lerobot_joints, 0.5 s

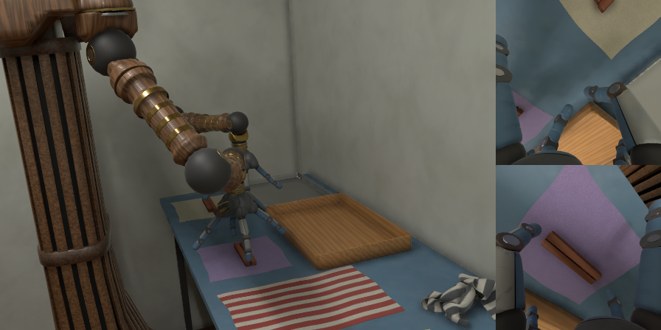R joints 65 55 -129 123 40 -83 -16, 401 -163 47, 0 0 -100, 0 100 0, 184, tips 0 -101 179, 146 0 158, 0 102 179, -146 0 157. L joints 58 48 -109 118 45 -96 -25, 490 130 109, 0 0 -100, 0 100 0, 37, tips 0 28 179, 146 0 157, 0 -28 179, -144 0 160. Torso joints 512. Base. Camera 98 -1669 725, 22 94 -26, 97 -25 -8
{"right_j1.pos": 64.7, "right_j2.pos": 55.3, "right_j3.pos": -128.9, "right_j4.pos": 122.9, "right_j5.pos": 39.9, "right_j6.pos": -82.7, "right_j7.pos": -15.9, "right_grip.pos": 94, "right_thumb_x.pos": 0.0, "right_thumb_y.pos": -101.3, "right_thumb_z.pos": 179.1, "right_index_x.pos": 145.7, "right_index_y.pos": 0.0, "right_index_z.pos": 157.9, "right_middle_x.pos": -0.1, "right_middle_y.pos": 101.9, "right_middle_z.pos": 178.8, "right_ring_x.pos": -145.6, "right_ring_y.pos": 0.0, "right_ring_z.pos": 157.5, "left_j1.pos": 57.7, "left_j2.pos": 47.7, "left_j3.pos": -108.8, "left_j4.pos": 117.9, "left_j5.pos": 44.5, "left_j6.pos": -96.1, "left_j7.pos": -25.0, "left_grip.pos": 19, "left_thumb_x.pos": 0.0, "left_thumb_y.pos": 28.4, "left_thumb_z.pos": 179.1, "left_index_x.pos": 145.7, "left_index_y.pos": 0.0, "left_index_z.pos": 157.5, "left_middle_x.pos": 0.2, "left_middle_y.pos": -27.8, "left_middle_z.pos": 178.9, "left_ring_x.pos": -143.6, "left_ring_y.pos": 0.0, "left_ring_z.pos": 159.7, "t1.pos": 512.1, "forward.pos": 0.0, "left.pos": 0.0, "turn_left.pos": 0.0}

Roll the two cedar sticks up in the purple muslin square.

{"right_j1.pos": 64.4, "right_j2.pos": 56.6, "right_j3.pos": -126.5, "right_j4.pos": 126.3, "right_j5.pos": 42.2, "right_j6.pos": -85.7, "right_j7.pos": -15.0, "right_grip.pos": 94, "right_thumb_x.pos": 0.0, "right_thumb_y.pos": -101.8, "right_thumb_z.pos": 179.1, "right_index_x.pos": 145.7, "right_index_y.pos": 0.0, "right_index_z.pos": 158.2, "right_middle_x.pos": -0.1, "right_middle_y.pos": 101.5, "right_middle_z.pos": 178.7, "right_ring_x.pos": -145.1, "right_ring_y.pos": 0.0, "right_ring_z.pos": 158.2, "left_j1.pos": 57.6, "left_j2.pos": 47.7, "left_j3.pos": -108.8, "left_j4.pos": 117.9, "left_j5.pos": 44.5, "left_j6.pos": -96.1, "left_j7.pos": -25.0, "left_grip.pos": 19, "left_thumb_x.pos": 0.0, "left_thumb_y.pos": 28.2, "left_thumb_z.pos": 179.0, "left_index_x.pos": 145.8, "left_index_y.pos": 0.0, "left_index_z.pos": 157.4, "left_middle_x.pos": 0.2, "left_middle_y.pos": -28.1, "left_middle_z.pos": 179.0, "left_ring_x.pos": -146.9, "left_ring_y.pos": 0.0, "left_ring_z.pos": 156.5, "t1.pos": 512.0, "forward.pos": 0.0, "left.pos": 0.0, "turn_left.pos": 0.0}
